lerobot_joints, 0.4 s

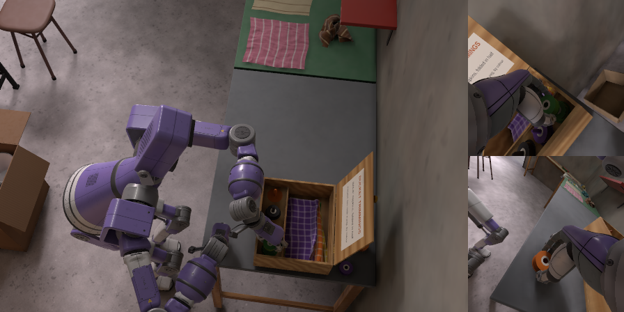R joints 106 69 -77 137 95 -57 -25, 355 -114 800, 0 0 -100, 4 100 0, 44, tips 15 17 124, 24 76 125, 7 76 125, -10 40 66. L joints 128 2 -79 89 56 -91 64, 544 -139 911, 3 8 -100, -95 32 0, 41, tips 15 -18 124, 24 -74 126, 6 -74 125, -10 -42 56. Torso joints 268. Base. Camera 513 -744 2583, -7 49 -87, 99 13 -1
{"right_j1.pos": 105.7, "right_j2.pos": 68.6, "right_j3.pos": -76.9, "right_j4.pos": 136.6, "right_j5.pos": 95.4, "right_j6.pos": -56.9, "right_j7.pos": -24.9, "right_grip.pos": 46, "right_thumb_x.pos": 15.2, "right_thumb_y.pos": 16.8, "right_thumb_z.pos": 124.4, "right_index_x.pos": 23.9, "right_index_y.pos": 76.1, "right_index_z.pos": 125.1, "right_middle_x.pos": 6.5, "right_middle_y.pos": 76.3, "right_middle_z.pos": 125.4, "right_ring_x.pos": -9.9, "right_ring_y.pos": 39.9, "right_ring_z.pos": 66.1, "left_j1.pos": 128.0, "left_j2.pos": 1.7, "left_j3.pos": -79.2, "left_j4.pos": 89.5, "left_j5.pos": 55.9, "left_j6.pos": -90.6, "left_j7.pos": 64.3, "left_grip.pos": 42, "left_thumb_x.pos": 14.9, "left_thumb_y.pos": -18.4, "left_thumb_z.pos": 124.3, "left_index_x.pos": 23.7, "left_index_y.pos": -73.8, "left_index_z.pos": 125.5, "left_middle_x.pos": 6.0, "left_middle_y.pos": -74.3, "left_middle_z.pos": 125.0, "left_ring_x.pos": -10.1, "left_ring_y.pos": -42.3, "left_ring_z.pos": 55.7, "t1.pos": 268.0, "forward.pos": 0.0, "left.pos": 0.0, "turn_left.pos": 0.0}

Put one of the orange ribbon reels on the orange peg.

{"right_j1.pos": 105.7, "right_j2.pos": 68.6, "right_j3.pos": -76.9, "right_j4.pos": 136.6, "right_j5.pos": 95.4, "right_j6.pos": -56.9, "right_j7.pos": -24.9, "right_grip.pos": 29, "right_thumb_x.pos": 15.6, "right_thumb_y.pos": 25.7, "right_thumb_z.pos": 123.1, "right_index_x.pos": 22.9, "right_index_y.pos": 72.0, "right_index_z.pos": 124.7, "right_middle_x.pos": 6.5, "right_middle_y.pos": 71.8, "right_middle_z.pos": 124.2, "right_ring_x.pos": -9.9, "right_ring_y.pos": 39.9, "right_ring_z.pos": 64.1, "left_j1.pos": 126.9, "left_j2.pos": 1.9, "left_j3.pos": -80.0, "left_j4.pos": 89.9, "left_j5.pos": 54.8, "left_j6.pos": -90.0, "left_j7.pos": 64.8, "left_grip.pos": 27, "left_thumb_x.pos": 16.0, "left_thumb_y.pos": -32.8, "left_thumb_z.pos": 121.8, "left_index_x.pos": 22.6, "left_index_y.pos": -65.8, "left_index_z.pos": 124.2, "left_middle_x.pos": 5.9, "left_middle_y.pos": -67.3, "left_middle_z.pos": 123.2, "left_ring_x.pos": -10.0, "left_ring_y.pos": -41.9, "left_ring_z.pos": 56.4, "t1.pos": 268.0, "forward.pos": -0.1, "left.pos": 0.2, "turn_left.pos": 0.0}
